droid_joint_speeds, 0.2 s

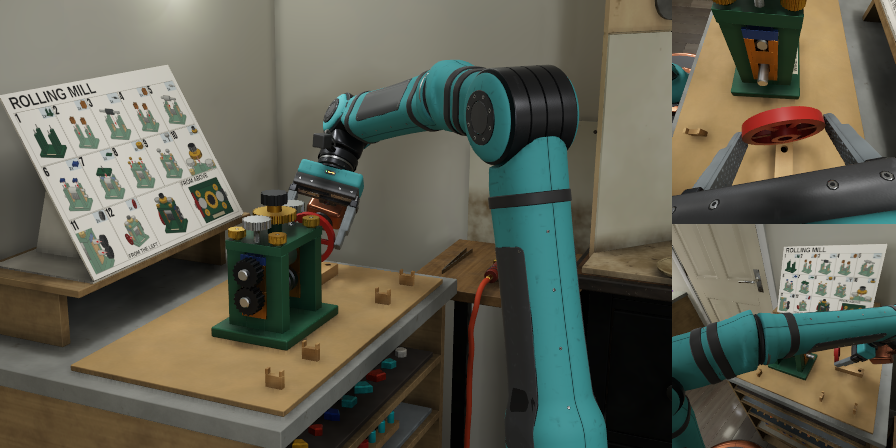R joints 48 9 95 32 103 32, 543 -362 107, 10 67 -74, 97 9 21, 89. Camera -54 1172 576, 33 -91 -27, -94 -34 0

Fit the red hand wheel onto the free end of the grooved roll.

[0.09, -0.13, 0.29, -0.04, -0.02, 0.54, 0.28]
